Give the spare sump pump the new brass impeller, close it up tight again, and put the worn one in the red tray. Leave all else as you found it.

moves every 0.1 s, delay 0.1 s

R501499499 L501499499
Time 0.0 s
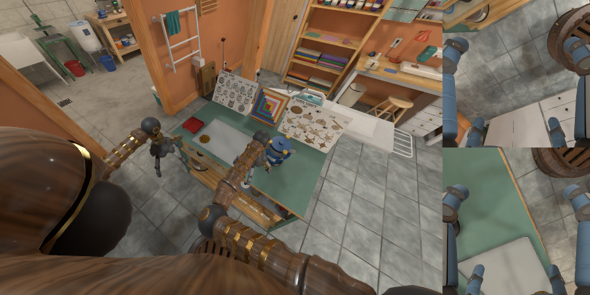C554 R547705362500600500404500530196t500390679i609500679m500609679r391500679e493640272 L421690367500600500596500470196t500610679i610500679m500390679r390500679e361634283 E517554

R503498497500503500500t500506500i494500500m500494500r506500500 L493501497500497500500
R506496494500509500500t500512500i489500500m500489500r511500500 L481505495500492500500
R511493491500515500500t500511500i489500500m500489500r511500500 L465510493500485500500
R516490488500521500500t500509500i489500500m500489500r511500500 L451514490500479500500e498504466
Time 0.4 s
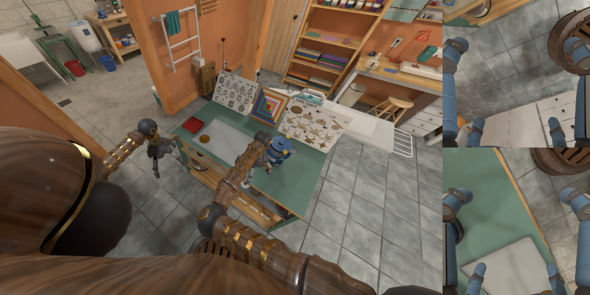C554 R549704360500600500408500538182t500399679i601500679m500601679r399500679e493639272 L415692366500600500598500479196t500610679i610500679m500390679r390500679e361635279 E517554

R518488487500524500500t500506500i489500500m500489500r511500500 L445516486500476500500e499504461
R519488486500525500500t500505500i489500500m500489500r511500500 L443517482500475501500e502506460
R519489487500526500500t500505500i489500500m500489500r511500500 L445517477500475501500e505507459
R520489487500526500500t500507500i489500500m500489500r511500500 L447517471501475501500e507507458
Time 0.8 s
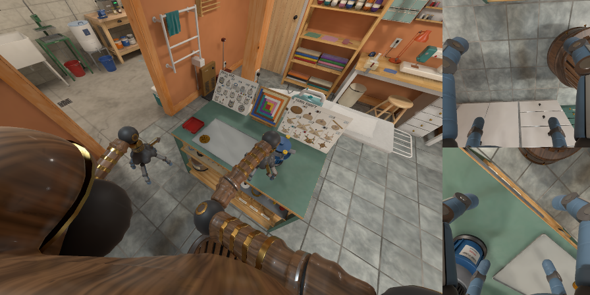C554 R557699355500600500428500569160t500408679i588500679m500588679r412500679e490635275 L390700360501600499599499516196t500610679i610500679m500390679r390500679e361637263 E517554

R520488487500526500500t500508500i489500500m500489500r511500500 L452518464500475501500e511508455
R520489486499526500500t500508500i489500500m500489500r511500500 L457518458500474501500e515508455
R519488486499525500500t500508500i489500500m500489500r511500500 L463517452500474501500e519508453
R519489487500525499500t500509500i489500500m500489500r511500500 L470517447500475500500e524508451
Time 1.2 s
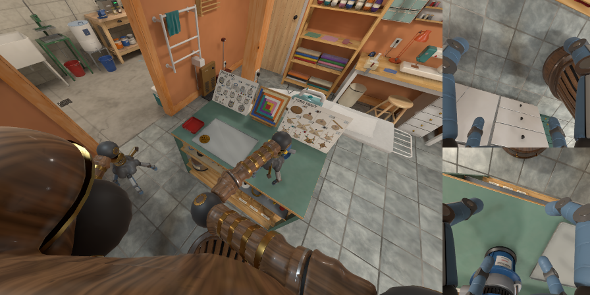C554 R565694350499600500461500592138t500417679i575500679m500575679r425500679e488629280 L369708344500600500585499553196t500610679i610500679m500390679r390500679e366641242 E517554

R520489487500525499500t500509500i488500500m500488500r512500500 L478517444500476500500e521501451
R519489487500524500500t500509500i488500500m500488500r512500500 L485517443499476501500e522498452
R518489487499524500500t500509500i488500500m500488500r512500500 L492516442499477501500e529500454
R518489488499524500500t500511500i487500500m500487500r513500500 L499515443499479500500e535502456
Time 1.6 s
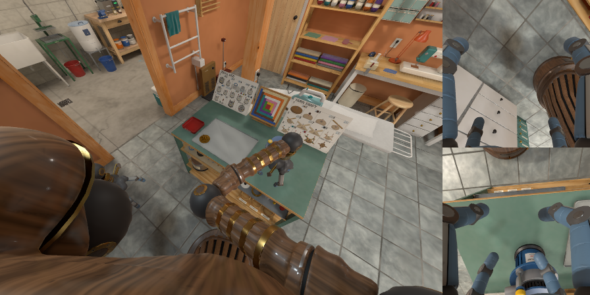C554 R573690345500600500499500600113t500429679i561500679m500561679r439500679e488623286 L360716320500600501559500580196t500610679i610500679m500390679r390500679e377642219 E517554

R518490488500523500500t500512500i487500500m500487500r513500500 L503515444500479500500e537501458
R518490488500523500500t500512500i487500500m500487500r513500500 L508515445500479500500e540499460
R517489487500523500500t500513500i487500500m500487500r513500500 L510514445499479500500e541497463
R518489487500524499500t500513499i487500499m500487499r513500499 L512512450499481499500e539496468
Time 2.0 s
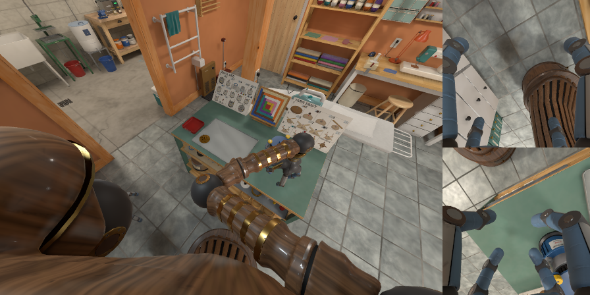C554 R581685340499600500534500594083t500443679i546500679m500546679r454500679e489618292 L362723296500600501530499595196t500610679i610500679m500390679r390500679e394642199 E517554

R519489487499525499500t500513499i487500499m500487499r513500499 L511511457499484499500
R519488487499526500500t500513500i492500500m500492500r508500500 L509508468499489500500e535504486
R519489487500526500500t500512500i495500500m500495500r505500500 L506505480499493500500e532510495
R519489487500525500500t500512500i496500500m500496500r504500500 L504502491e518508501
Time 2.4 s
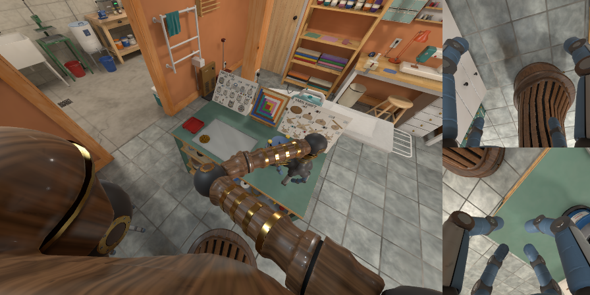C554 R589680335500600500568500574053t500460679i532500679m500532679r468500679e491612299 L366728279500600500509500600196t500610679i610500679m500390679r390500679e412642188 E517554

R519489486500525500500t500503499i493500498m500493498r507500498 L501500497500499500500e504503501
R518488487500526500500t500513493i477500489m500477489r523500489
R519488486500526500500t500504500i499500500m500499500r501500500e511484517
R520488486500525500500t500509497i490500495m500490495r510500495e512484517
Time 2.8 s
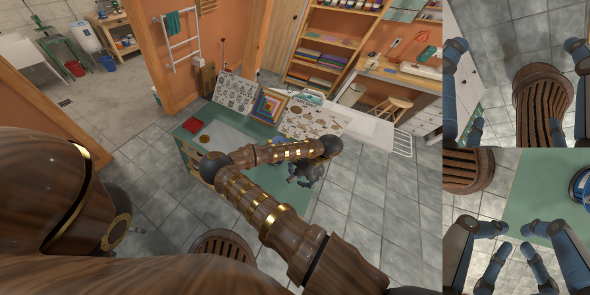C554 R597675329500600500591500541027t500472675i518500674m500518674r482500674e495605306 L366728278500600501507499600196t500610679i610500679m500390679r390500679e417643187 E517554

R520489486499525499500t500515493i481500489m500481489r519500489e512486515
R520489487499526499500t500498503i508500504m500508504r492500504
R519489487500525500500t500492505
R516490488500522500500
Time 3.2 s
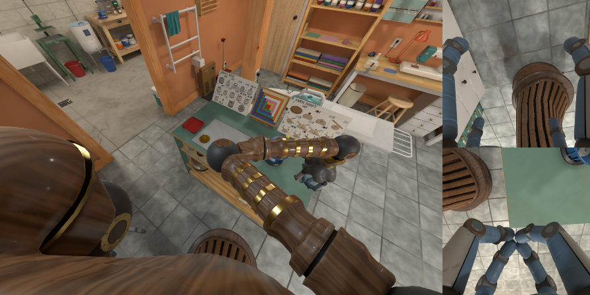C554 R605671324500600500600500503018t500479675i516499674m500516674r484499674e501599314 L366728278500600500507500600196t500610679i610500679m500390679r390500679e416643187 E517554

R514492489500519500500
R511494492500514500500
R507496495500508500500i501500500m500501500r499500500
R503498497500504500500
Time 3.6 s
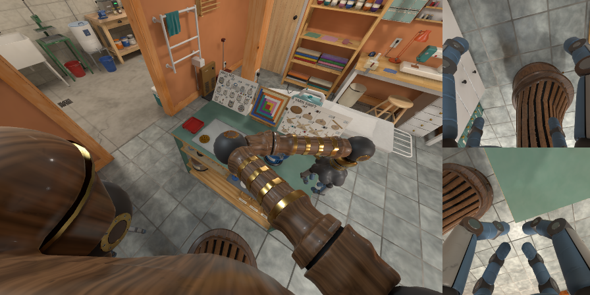C554 R610667320500600500597500477038t500471679i528500679m500528679r472500679e507595319 L366728278500600500507500600196t500610679i610500679m500390679r390500679e416643187 E517554

hold
hold
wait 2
R502500498 L501499498
R502500497 L501498497
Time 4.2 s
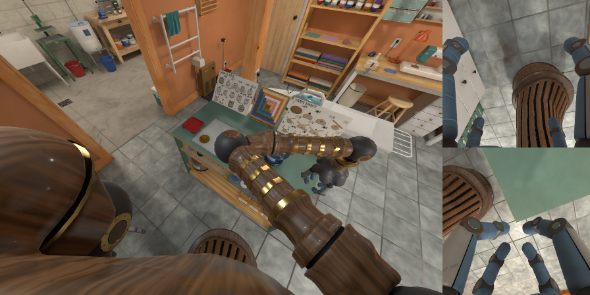C554 R611667320500600500597500475038t500471679i528500679m500528679r472500679e507594319 L366728278500600500507500600196t500610679i610500679m500390679r390500679e416643187 E517554

hold
hold
hold
B501502499
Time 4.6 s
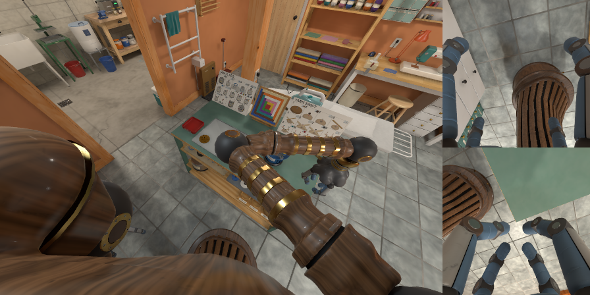C554 R611667319500600500597500475038t500471679i528500679m500528679r472500679e508595320 L366728278500600500507500600196t500610679i610500679m500390679r390500679e417643187 E517554

B502506498
B505511496
B507517493
B510524490
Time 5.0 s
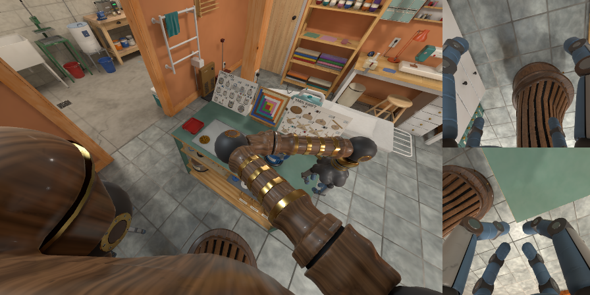C554 R610667320500600500597500476038t500471679i528500679m500529679r472500679e507595320 L366728278500600501507499600196t500610679i610500679m500390679r390500679e417643187 E517554

B512529488
L499501500 B514534487
B516538485
B518543483
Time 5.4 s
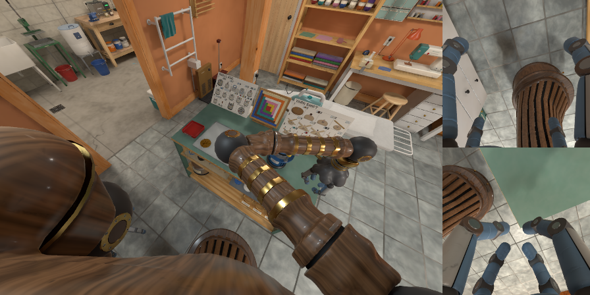C554 R611667320500600500597500476038t500471679i528500679m500529679r472500679e509595318 L366728278500600500507500600196t500610679i610500679m500390679r390500679e418643186 E517554

B520546481
B522550479
B523553478
B524555478
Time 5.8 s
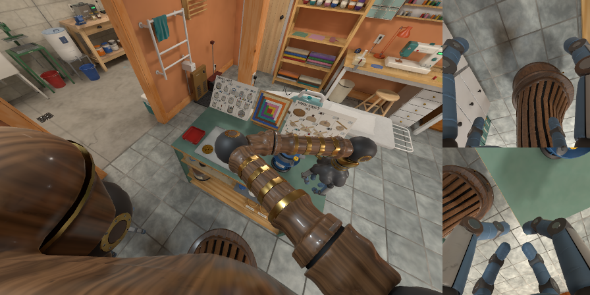C554 R611667320500600500597500476038t500471679i528500679m500529679r472500679e509595318 L366728278500600500507500600196t500610679i610500679m500390679r390500679e419643185 E517554

B524557477
B525559476
B526560475
B526560476
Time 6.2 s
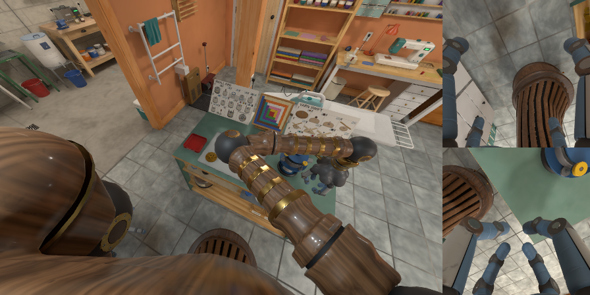C554 R611667320500600500597500475038t500471679i528500679m500529679r472500679e509595318 L366728278500600500507500600196t500610679i610500679m500390679r390500679e420643184 E517554

B526560476
B526559476
B525558476
B524556477
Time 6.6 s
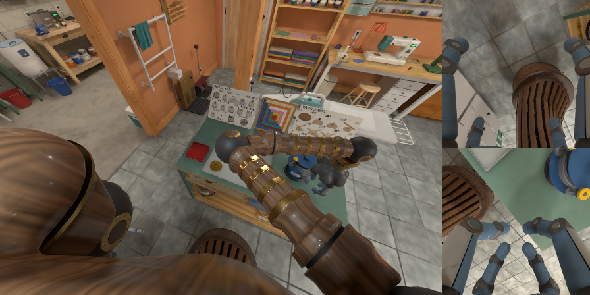C554 R611667319500600500597500476038t500471679i528500679m500529679r472500679e510595317 L366728278500600500507500600196t500610679i610500679m500390679r390500679e420643184 E517554

B523553478
B521550480
B520547481
B518543482
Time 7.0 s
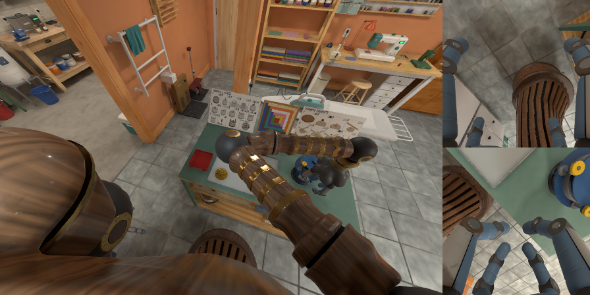C554 R611667319500600500597500475038t500471679i528500679m500529679r472500679e510595318 L367728277500600500507500600196t500610679i610500679m500390679r390500679e420643184 E517554

B517539484
B514534486
B512529488
B510524491
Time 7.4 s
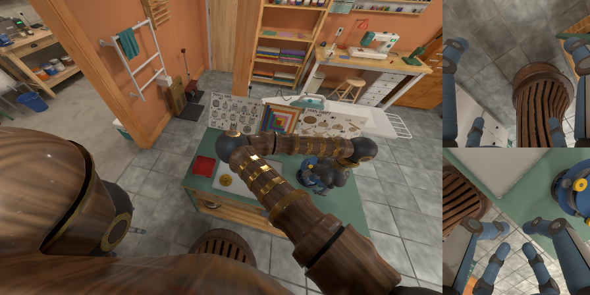C554 R611667319500600500597500475038t500471679i528500679m500529679r472500679e510595318 L367728277500600500507500600196t500610679i610500679m500390679r390500679e419643185 E517554

B508519493
B505513495
B503507497
hold
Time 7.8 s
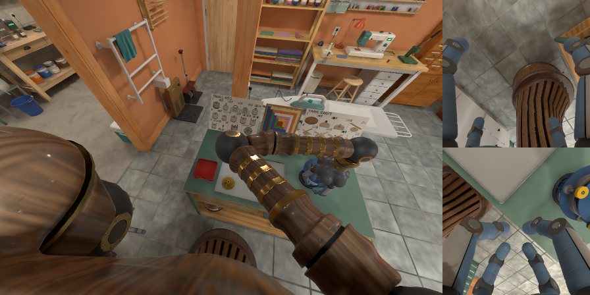C554 R611667319500600500597500475038t500471679i528500679m500529679r472500679e509595319 L367728277500600500507500600196t500610679i610500679m500390679r390500679e418643186 E517554

hold
hold
hold
hold
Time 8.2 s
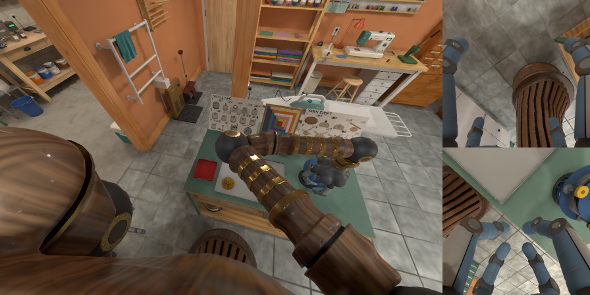C554 R611667319500600500597500475038t500471679i528500679m500529679r472500679e508595320 L366728278500600500507500600196t500610679i610500679m500390679r390500679e416643187 E517554

E499500
E485498
E458494
E424488
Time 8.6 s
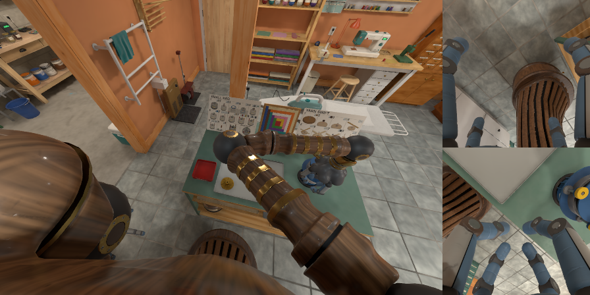C554 R608667323500600500598500479038t500471679i528500679m500529679r472500679e505595320 L365728273500600500504500600196t500610679i610500679m500390679r390500679e418643184 E515554

E394484
E374481
E368480
E377481
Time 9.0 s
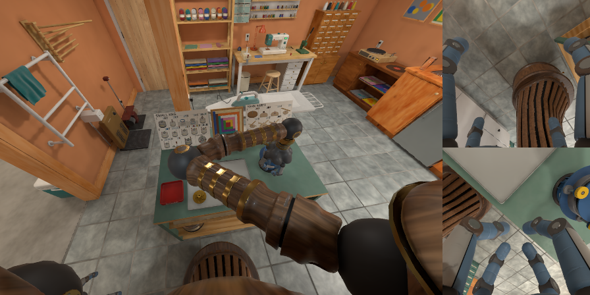C550 R557669360500600500597500524038t500471679i528500679m500529679r472500679e466596312 L360729209500600500460500592196t500610679i610500679m500390679r390500679e447645153 E489550

E400484
E434490
hold
hold
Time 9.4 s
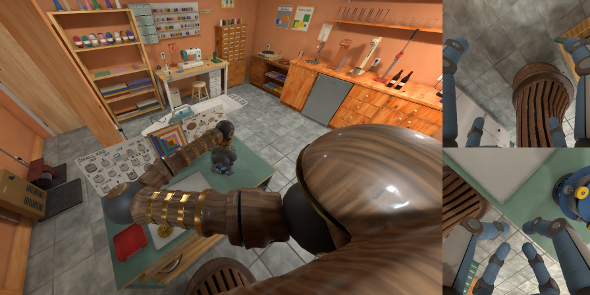C546 R500670372500600500579500561038t500471679i528500679m500529679r472500679e436597291 L381731155500600500426500568196t500610679i610500679m500390679r390500679e483646138 E466546

hold
hold
hold
hold
R502500511500503500500
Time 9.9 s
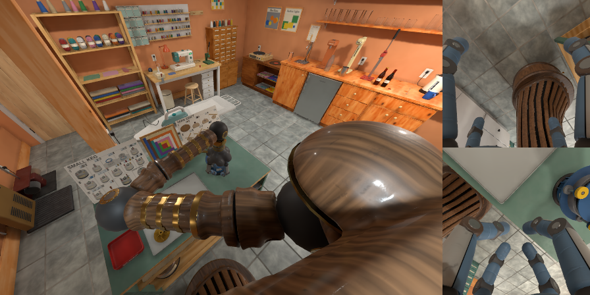C546 R496670372500600500578500563038t500471679i528500679m500529679r472500679e434597290 L383731151500600500424500566196t500610679i610500679m500390679r390500679e486646137 E464546

R501500524500506500500
R501501538500509500500
R500501548500511500500
R500501553500513501500
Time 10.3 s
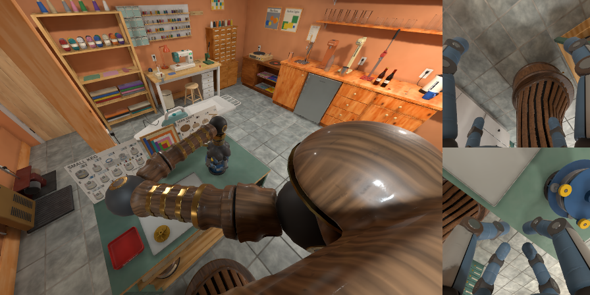C546 R496670385500600499584500554038t500471679i528500679m500529679r471500679e436597299 L383731151500600500424500566196t500610679i610500679m500390679r390500679e486646137 E464546

R500501554501514501500e512492544
R500501555502514500500e514491543
R499500555501513500500e516492542
R499500555501513500500e519494542
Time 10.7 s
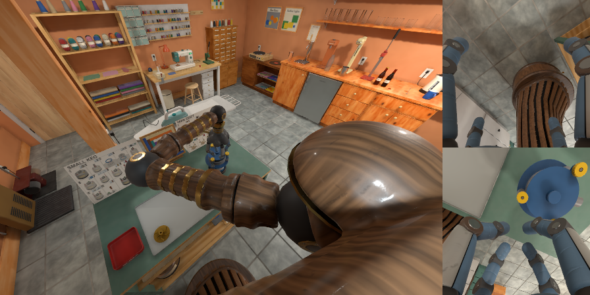C546 R495671408500600499593500536038t500471679i528500679m500529679r471500679e441594318 L383731151500600500424500566196t500610679i610500679m500390679r390500679e485646137 E464546

R500501553502513501500e520495539
R500501547502512501500e519495534
R500500539502510500500e517496528
R500499528501507500500
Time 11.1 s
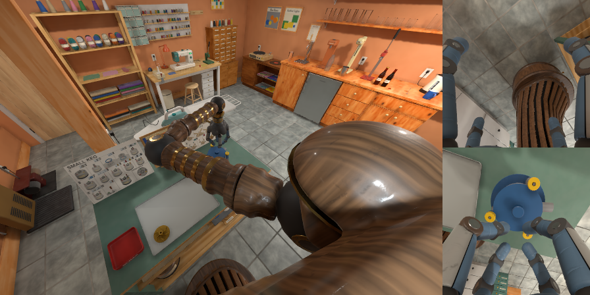C546 R494671430500600499598500518038t500471679i529500679m500529679r471500679e450591336 L383731151500600500425500566196t500610679i610500679m500390679r390500679e485646137 E464546

R500499518501505501500
R500500508
hold
R500499499
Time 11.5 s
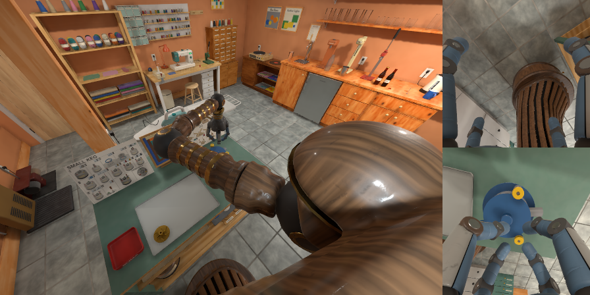C546 R494672437500600499599500511038t500471679i529500679m500529679r471500679e454590342 L383731151500600500424500566196t500610679i610500679m500390679r390500679e485646137 E464546

hold
hold
hold
R499498503500510500500
R495496506500522500500
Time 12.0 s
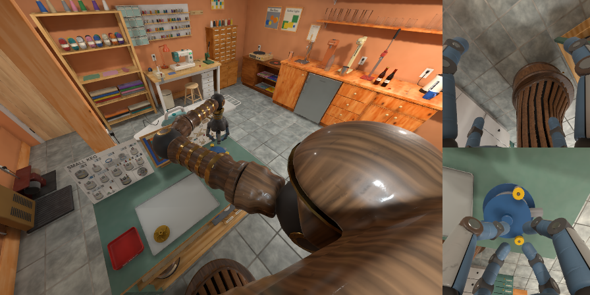C546 R494671437500600500599500512038t500471679i529500679m500529679r471500679e454590342 L383731151500600500424500566196t500610679i610500679m500390679r390500679e485646137 E464546

R491494509500532500500e502491505
R489493510501539500500e501488505
R489494510501542500500e502491505
R489495510500543500500e503492505
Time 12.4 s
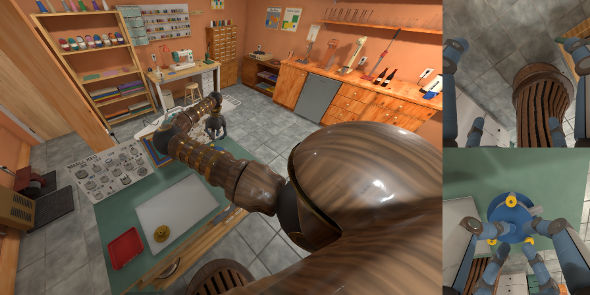C546 R490670441500600500594500467038t500471679i529500679m500529679r471500679e455586344 L383731151500600500424500566196t500610679i610500679m500390679r390500679e485646137 E464546

R490496510500543500500
R491498509500542500500
R491504509501538500500
R493520507501523500500e506507505
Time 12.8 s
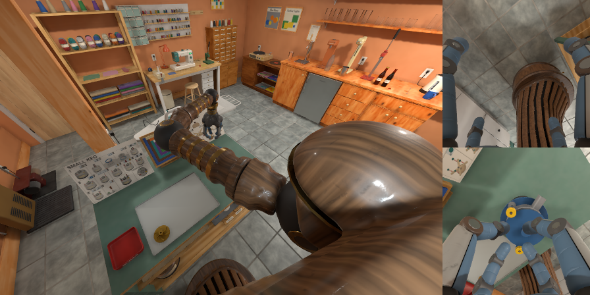C546 R485668445500600500555499416038t500471679i529500679m500529679r471500679e457584347 L383731151500600500425500566196t500610679i610500679m500390679r390500679e486646137 E464546

R496532504
R499530502
R500520500
R501509499
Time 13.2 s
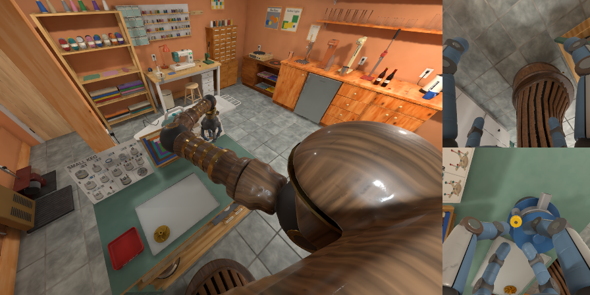C546 R483679448501600500536500407038t500471679i529500679m500529679r471500679e459589348 L383731151500600500424500566196t500610679i610500679m500390679r390500679e486646137 E464546

hold
hold
hold
hold
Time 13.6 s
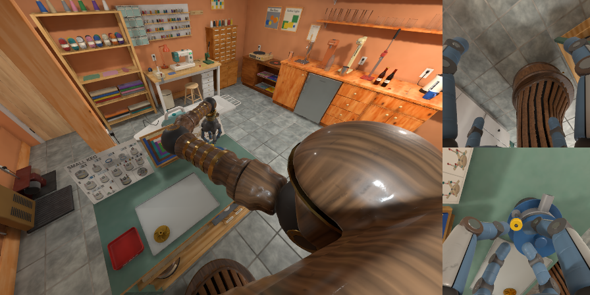C546 R483682448501600500537500407038t500471679i529500679m500529679r471500679e460591348 L383731151500600500424500566196t500610679i610500679m500390679r390500679e486646137 E464546

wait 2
R501503499500505501500
R501508499500510501500
R501512499500513500500
R502514499500515500500
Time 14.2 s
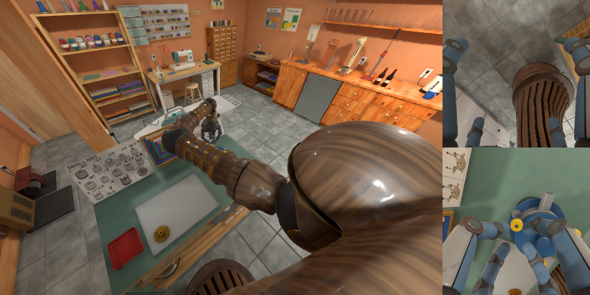C546 R482684448500600500530500405038t500471679i529500679m500529679r471500679e460592348 L383731151500600500424500566196t500610679i610500679m500390679r390500679e485646137 E464546

R502515499500516500500
R501515499500515500500e504504503
R501514500500515500500
R502512500500514500500t500502500i497500500m500497500r503500500
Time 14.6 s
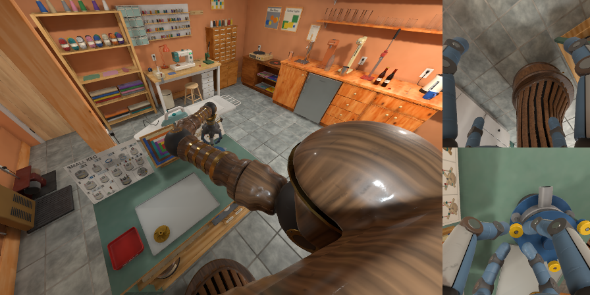C546 R482690448500600500507500400038t500471679i529500679m500529679r471500679e461594349 L383731151500600500424500566196t500610679i610500679m500390679r390500679e485646137 E464546

R501510499500511500500t500508500i492500500m500492500r508500500
R501507499501508500500t500507500i494500500m500494500r506500500
R501503499t500505497i492500496m500492496r508500496
R501500499500501500500t500501500i498500500m500498500r502500500
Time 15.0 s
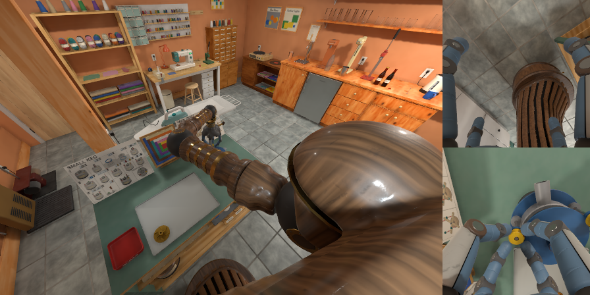C546 R483695448500600500489500401027t500477679i523500679m500523679r477500679e463596349 L383731151500600500424500566196t500610679i610500679m500390679r390500679e485646137 E464546

Rt500501500i498500499m500498499r502500499
Rt500508497i488500495m500489495r511500495
R501500499500497500500t500514493i478500488m500478488r521500488
R501500499500480500500t500517491i475500485m500475485r525500485e502512497
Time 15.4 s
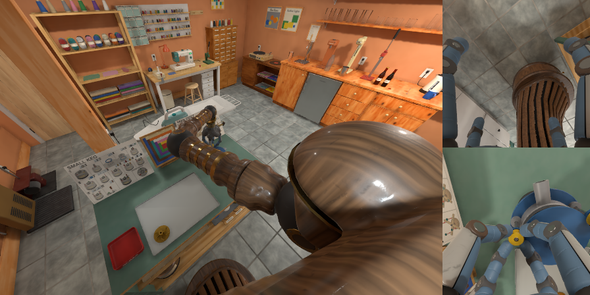C546 R483695448500600500488500401023t500479678i521500678m500522678r479500678e463597349 L383731151500600500424500566196t500610679i610500679m500390679r390500679e485646137 E464546

R501499499500462501500e504522494
R501498500500454501500
R501499500500452500500t500515491
R501499499500452500500
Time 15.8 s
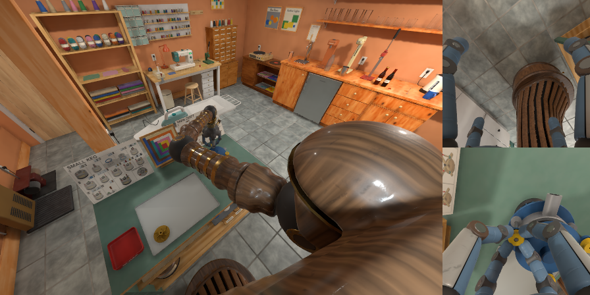C546 R483695448500600500535500406020t500480678i520500678m500520678r480500678e464603347 L383731151500600500424500566196t500610679i610500679m500390679r390500679e486646136 E464546

R501499499500452501500e503505500
R501499500500453501500
R501499499500453500500
R501498499500452500500e503506500
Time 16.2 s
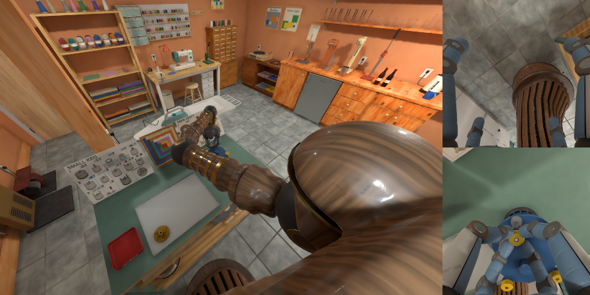C546 R482695448500600500589500454020t500480678i520500678m500520678r480500678e465606347 L383731151500600500424500566196t500610679i610500679m500390679r390500679e485646137 E464546

R501499500500452500500
R501499500500453501500
R501498499500453501500e504507500
R501499499500452500500
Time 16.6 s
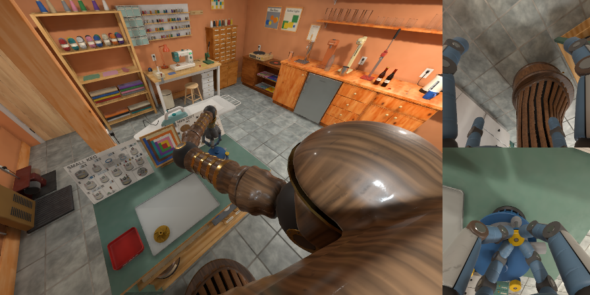C546 R483695448500600500597500525020t500480678i520500678m500520678r480500678e466610346 L383731151500600500424500566196t500610679i610500679m500390679r390500679e485646137 E464546

R501499500500452500500
R501498500500453500500e504506501
R501499499500453500500
R501499499500452500500
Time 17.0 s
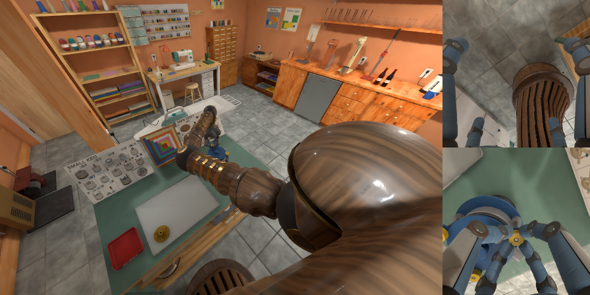C546 R483695448500600500556500583020t500480678i520500678m500520678r480500678e467613345 L383731151500600500425500566196t500610679i610500679m500390679r390500679e485646137 E464546

R501499500500452500500e506508501
R501499500500452500500
R501499499500451500500
R501499499500451501500e507508501
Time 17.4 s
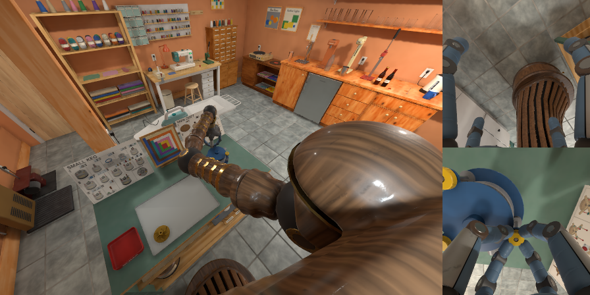C546 R483695448500600500486500599020t500480678i520499678m500520678r480500678e470618345 L383731151500600500424500566196t500610679i610500679m500390679r390500679e485646137 E464546

R501499500500451501500
R501499500500450500500i477502486m499477486r523500486
R501498499500450500500e507509500
R501498499500450500500
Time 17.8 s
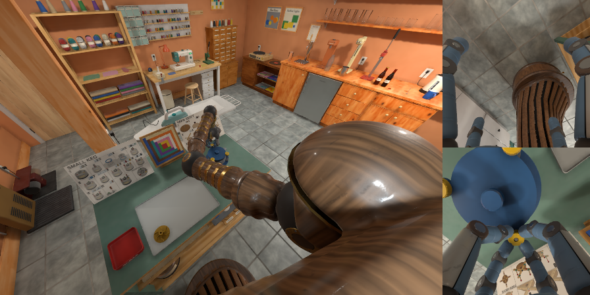C546 R482695448500600500422500562020t500480678i520500678m500520678r480500678e473623344 L383731151500600500424500566196t500610679i610500679m500390679r390500679e485646137 E464546

R501499500500450500500
R501499500500451500500e508509500
R501498499500451500500
R501498499500450501500i478501486m499478487r522500487
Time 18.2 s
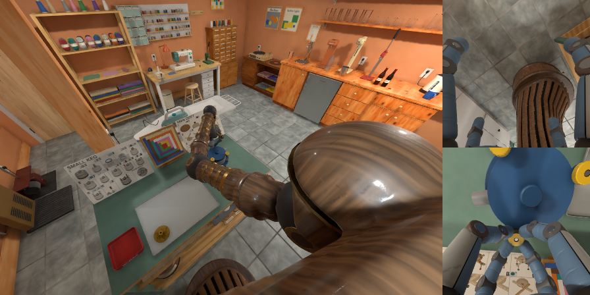C546 R482695448501600500400501491020t500480678i520500678m500520678r480500678e476627344 L383731151500600500425500566196t500610679i610500679m500390679r390500679e485646137 E464546

R501499500500450501500t500507496i489500494m500489494r511500494e510508500
R501499499500451500500t500499500i500500501m501500500r500501500
R501499499500470500500i501500500m500501500r499500500
R501499499500509501500t500499500i501500500m500501500r499500500
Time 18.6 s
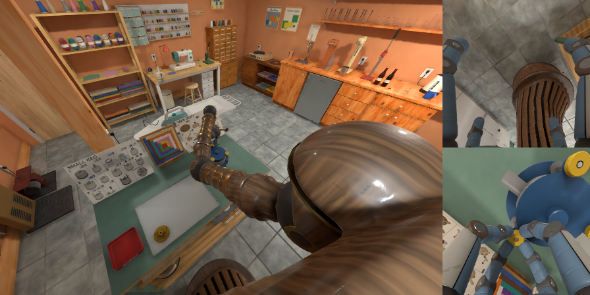C546 R482695448501600500434500425022t500479678i521500678m500521678r479500678e481631344 L383731151500600500424500566196t500610679i610500679m500390679r390500679e485646137 E464546

R501499499501539501500t500498499i502500499m500501499r499500499e491492501
R501499499500549500500t500497499i503500499m500503499r497500499
R501499499500550500500t500495500i506500500m499506500r494500500e489488502
R501499500500550500500t500495501r493500501
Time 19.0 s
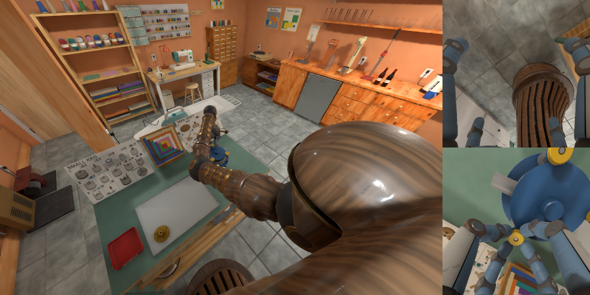C546 R483695448500600500410500456027t500476677i523500678m500523678r477500678e478629344 L383731151500600500424500566196t500610679i610500679m500390679r390500679e485646137 E464546

R500499500500550499500m500504501r495500501e488484502
R501499500500550499500t500498501r498500501
R500499499500549500500e491486502
R501500499500549500500
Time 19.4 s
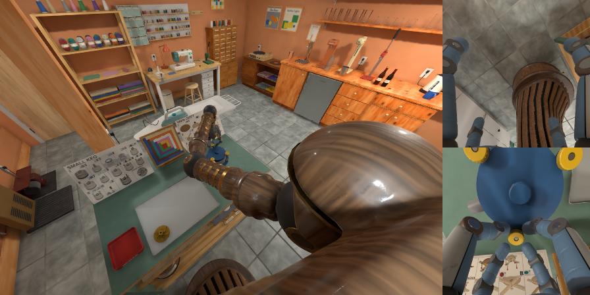C546 R482695448500600500405500531037t500472678i528500678m500528678r471500679e473623344 L383731151500600500424500566196t500610679i610500679m500390679r390500679e485646137 E464546

R501499499500550500500
R502499499500550500500e494489503
R501499500500549500500
R500499500500549500500e494488503
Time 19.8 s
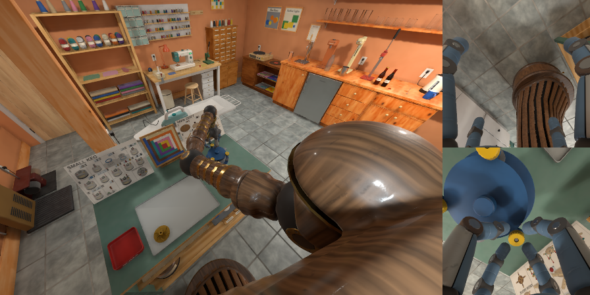C546 R483695448500600500453500588038t500471679i528500678m500528678r471500679e470619345 L383731151500600500424500566196t500610679i610500679m500390679r390500679e485646137 E464546

R501499499500549500500
R501498499500548500500
R501499499500547500500e496489503
R501499500500547500500
